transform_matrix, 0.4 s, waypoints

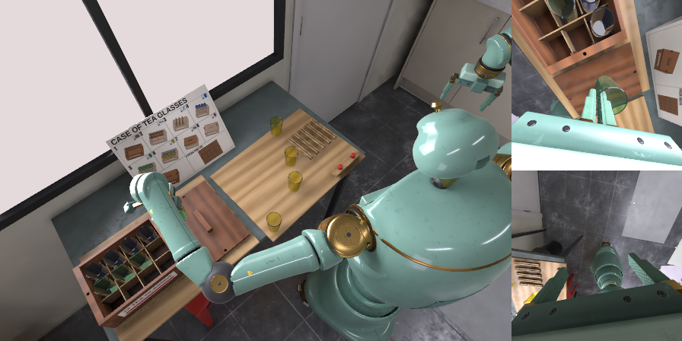R 341 -361 317, 1 0 -100, -74 -67 -1, 110. L 354 645 211, 7 -3 -100, 95 -30 7, 5. Base. Camera -94 494 1066, 50 -14 -85, -35 -94 -5
right matrix: 0.672 -0.740 0.009 0.341 -0.740 -0.672 0.005 -0.361 0.003 -0.010 -1.000 0.317; gripper: 0.110
left matrix: 0.301 0.951 0.067 0.354 0.954 -0.299 -0.025 0.645 -0.004 0.072 -0.997 0.211; gripper: 0.005
base: 0.000 0.000 0.000

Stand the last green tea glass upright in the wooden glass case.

left matrix: 0.185 0.980 0.068 0.299 0.983 -0.185 -0.010 0.755 0.003 0.069 -0.998 0.197; gripper: 0.000
